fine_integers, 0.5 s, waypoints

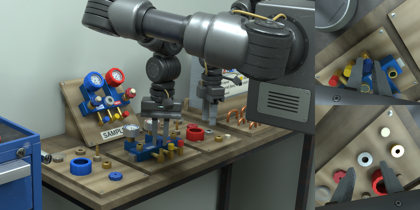R 435 -222 54, 0 1 -100, -81 59 0, 45. L 425 79 68, 0 0 -100, 85 53 0, 17. Base. Camera -340 1237 595, 53 -79 -29, -82 -57 4
43508,-22197,5366,-14178,28022,92,4457,42547,7885,6835,-15287,-27437,-77,1674,0,0,0

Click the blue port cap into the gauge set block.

43450,-22899,4947,-14084,28069,62,4457,42386,7278,6621,-15190,-27511,21,862,-21,0,-4
